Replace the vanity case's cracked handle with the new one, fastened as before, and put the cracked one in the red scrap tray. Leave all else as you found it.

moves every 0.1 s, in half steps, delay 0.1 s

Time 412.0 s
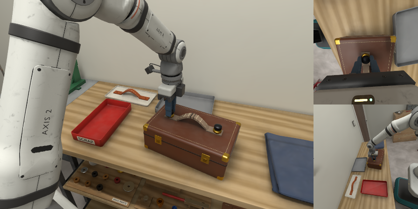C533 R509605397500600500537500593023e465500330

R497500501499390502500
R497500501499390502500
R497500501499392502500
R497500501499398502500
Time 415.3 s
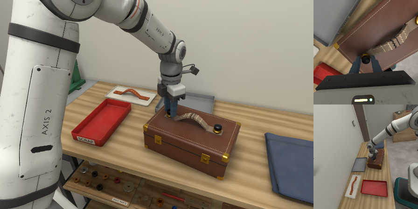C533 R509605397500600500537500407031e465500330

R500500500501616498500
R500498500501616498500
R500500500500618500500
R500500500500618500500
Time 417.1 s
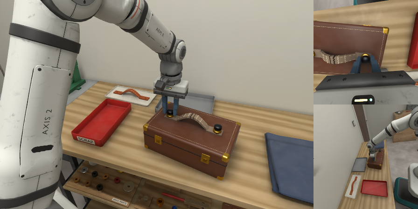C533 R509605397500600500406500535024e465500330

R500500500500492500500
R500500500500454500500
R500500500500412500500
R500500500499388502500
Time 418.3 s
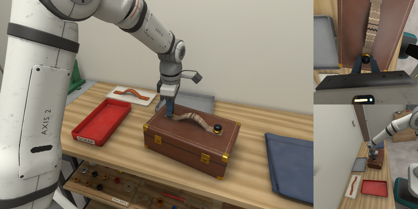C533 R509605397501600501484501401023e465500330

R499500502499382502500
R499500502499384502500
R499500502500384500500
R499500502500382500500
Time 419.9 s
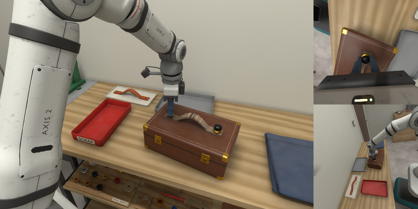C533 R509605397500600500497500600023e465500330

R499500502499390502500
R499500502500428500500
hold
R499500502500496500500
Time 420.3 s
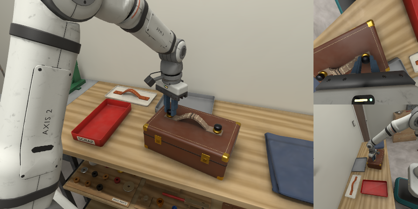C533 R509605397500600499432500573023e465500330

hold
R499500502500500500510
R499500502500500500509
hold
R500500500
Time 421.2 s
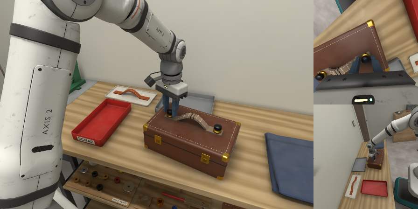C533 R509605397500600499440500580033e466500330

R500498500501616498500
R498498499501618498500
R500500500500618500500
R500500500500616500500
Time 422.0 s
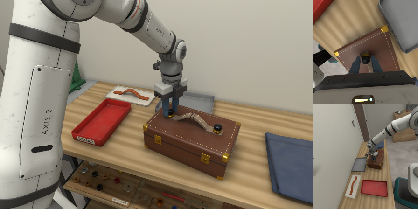C533 R509605397500600500584500554032e465500330

R500498500501616498500
R500500500500616500500
R500500500500618500500
R501500498500618500500
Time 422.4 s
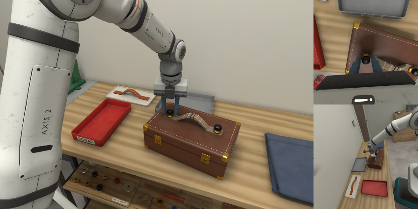C533 R509605398500600501597500474032e465500330

R500498500500618500500
R500498500501618498500
R500500500499616497500
R498500499500616500500
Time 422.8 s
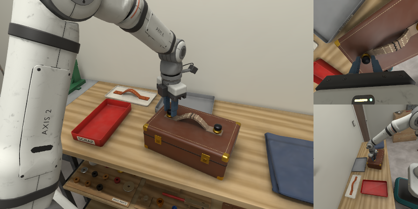C533 R509605397500600500545500411032e465500330

R500500500500618500500
R501500498501618498500
R500500500501616498500
R500500500501616498500
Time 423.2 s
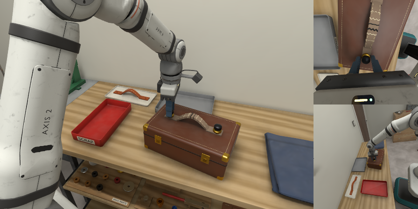C533 R509605397500600500464500407032e465500330

R500500500500618500500
R500500500500618500500
R500498500501618498500
R500498500499616497500
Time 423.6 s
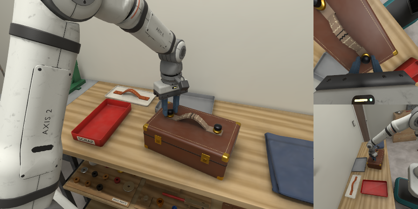C533 R509605397500600500407500463032e465500330

R498500499498608499500
R500500500500570500500
R501500498500530500500
hold
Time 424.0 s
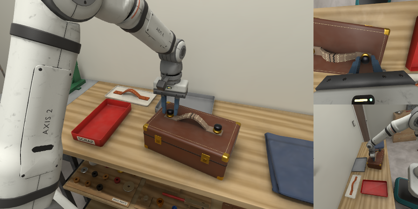C533 R509605397500600499405500533032e466500330

R500500500
R500500500500498500468
hold
hold
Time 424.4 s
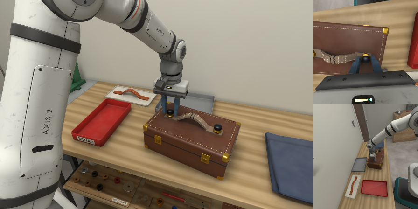C533 R509605397500600499406500535028e466500330

hold
R499500502500492500500
R499500502500454500500
R499500502502412501500
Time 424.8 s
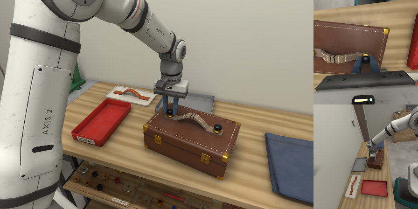C533 R509605397500600499405500530023e466500330

R499500502502388501500
R499500502501382503500
R499500502501382503500
R499498502499382502500
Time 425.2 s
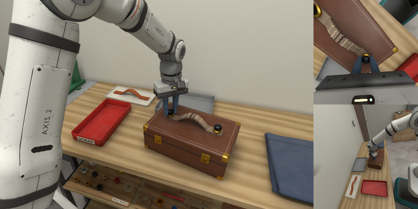C533 R509605397501600499411500455023e465500330

R499498502499382502500
R499498502499382502500
R499498502499382502500
R499498502498382503500
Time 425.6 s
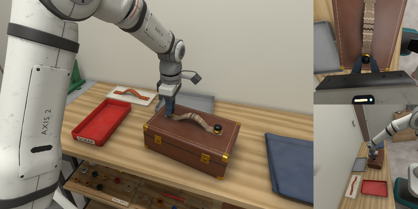C533 R509605397501600500474500404023e465500330

R499498502498382503500
R499498502499382502500
R499498502499382502500
R499498502499382502500
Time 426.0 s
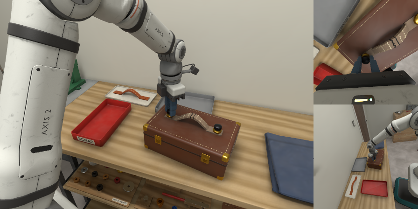C533 R509605397501600500554500416023e465500330

R499498502499382502500
R499500502499382502500
R499500502499382502500
R499498502501382503500
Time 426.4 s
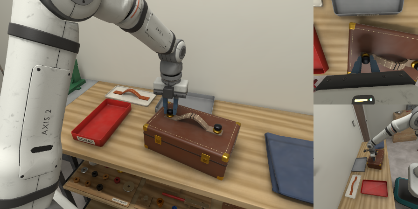C533 R509605397500600500599500483023e465500330

R499498502501382503500
R499498502501382503500
R499500502499382502500
R499500502499382502500
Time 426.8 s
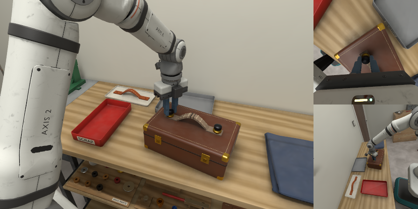C533 R509605397500600500579500562023e465500330

R499500502499382502500
R499500502499382502500
R499498502499382502500
R499498502498382503500
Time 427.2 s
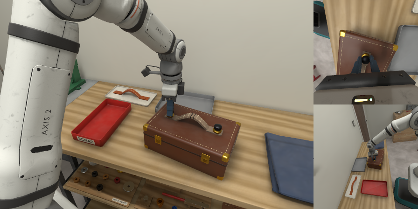C533 R509605397500600500507500600023e465500330

R499498502498382503500
R499500502499390502500
R499500502500428500500
R499500502500470500500
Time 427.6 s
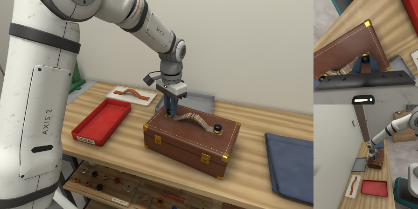C533 R509605397500600499434501575023e465500330

hold
hold
R499500502500500500510
R499500502500500500509
hold
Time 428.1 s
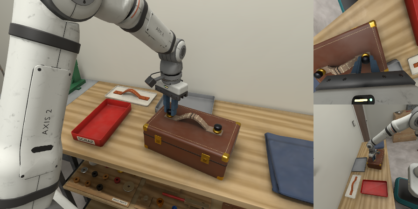C533 R509605397500600499430501571023e465500330

hold
R501498498500508500500
R501498498500548500500
R500500500500590500500
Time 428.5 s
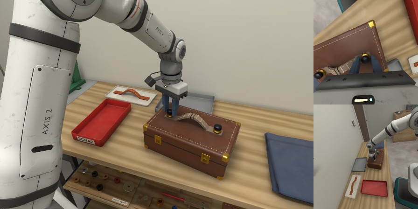C533 R509605397500600499433501575032e465500330

R500500500501612498500
R500500500501616498500
R498498499501618498500
R500500500500618500500
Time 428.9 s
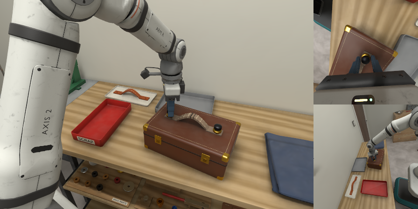C533 R509605397500600500505500600032e465500330

R500500500500616500500
R500500500500616500500
R500500500501618498500
R500500500499618497500
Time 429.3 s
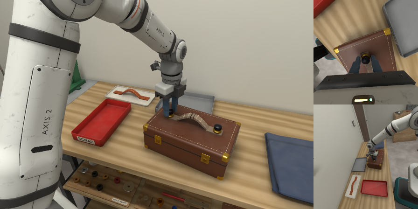C533 R509605397499600500577500563032e465500330

R500498500498618499500
R500498500500618500500
R500500500501618498500
R500500500501616498500
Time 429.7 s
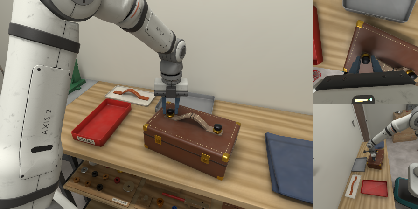C533 R509605397500600500599500484032e465500330

R498500499500616500500
R501500498500618500500
R500500500501618498500
R500500500501618498500
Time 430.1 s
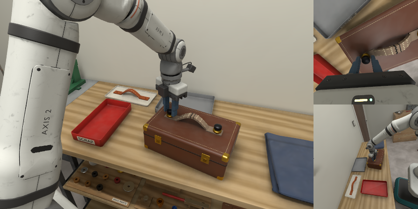C533 R509605397500600500555500416032e465500330

R500498500500616500500
R501498498500618500500
R500500500501618498500
R498500499501618498500
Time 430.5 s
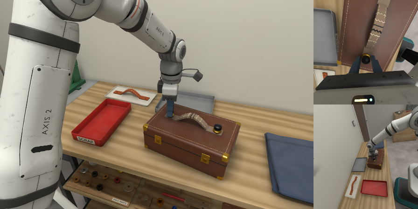C533 R509605397500600500475500403032e465500330

R500500500500616500500
R500500500500616500500
R500500500499618497500
R498498499499618497500
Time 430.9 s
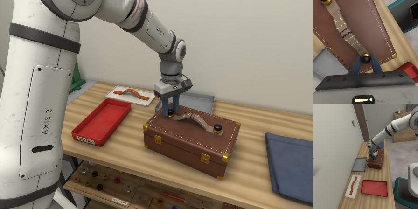C533 R509605397500600500412500453032e465500330

R500498500501618498500
R502500501501610498500
R500500500500570500500
R500500500500528500500
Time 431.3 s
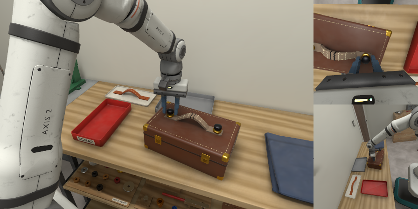C533 R509605397500600499405500530032e465500330

hold
hold
R500500500500498500468
hold
R498500499500500500500
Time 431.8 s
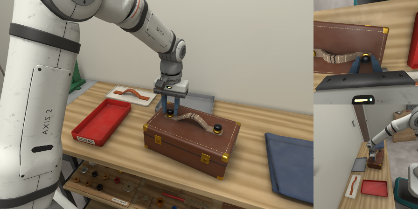C533 R509605397500600499406500535032e465500330

hold
hold
hold
R498500499500492500500
R498500499500454500500
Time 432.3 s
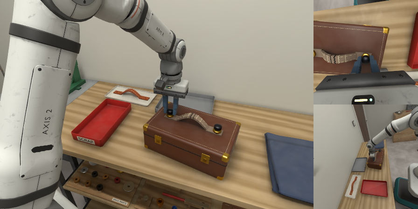C533 R509605397500600499406500534023e465500330

R498500499499412502500
R500500500499388502500
R500500500499382502500
R500500500499382502500
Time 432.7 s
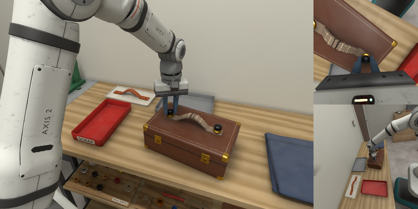C533 R509605397501600499403500474023e465500330

R500500500499382502500
R500498500501382503500
R500498500501384503500
R500498500499384502500
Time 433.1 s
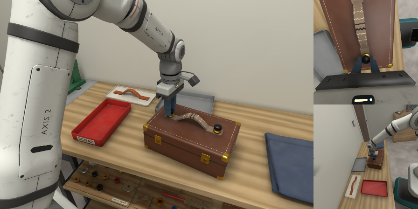C533 R509605397501600500455500411023e465500330

R500500500499382502500
R502500501499382502500
R502500501499382502500
R502498501500382500500
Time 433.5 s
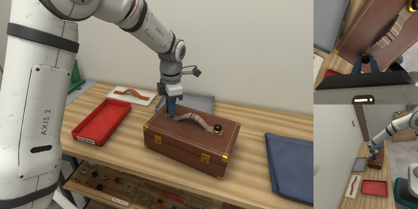C533 R509605397500600501536500407023e465500330

R501498503500382500500
R501500503500382500500
R501500503500382500500
R499500502500384500500
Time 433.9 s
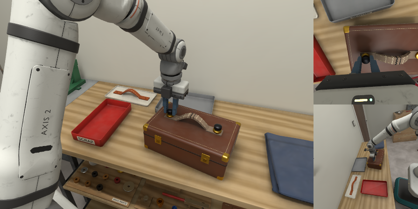C533 R509605397500600501593500464023e465500330

R499500502499384502500
R499500502499382502500
R499498502499382502500
R499500502501382503500
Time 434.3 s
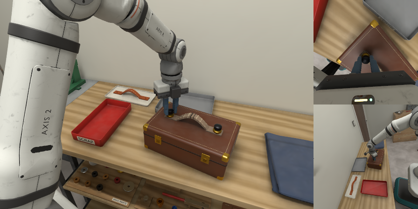C533 R509605397500600500589500545023e465500330

R499500502501382503500
R499498502499382502500
R499498502499382502500
R497498501499382502500
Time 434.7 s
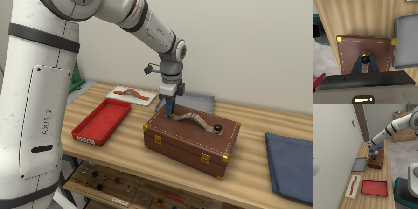C533 R509605397500600500527500596023e465500330

R497498501499384502500
R497498501499384502500
R497498501499390502500
R497500501499428502500
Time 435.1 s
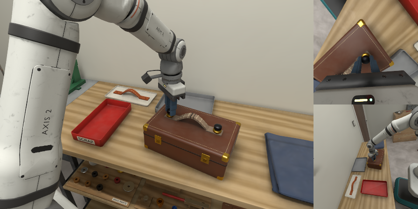C533 R509604397500600500447500585023e465500330

hold
hold
hold
R498500499500500500510
R498500499500500500509
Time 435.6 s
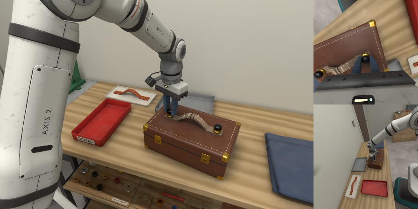C533 R509604397500600500430500572023e465500330

hold
hold
R500498500499526502500
R500498500500568500500
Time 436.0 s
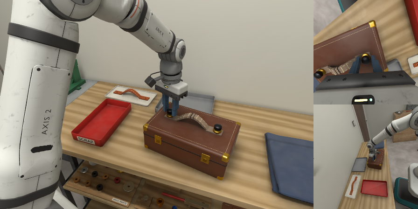C533 R509605397500600500431500572032e465500330

R500500500500602500500
R500500500501614498500
R500500500501616498500
R500500500500616500500
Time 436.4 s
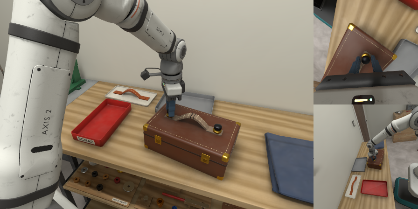C533 R509604397500600500494500600032e465500330

R500500500500616500500
R500500500498616499500
R500498500499616497500
R500498500501616498500
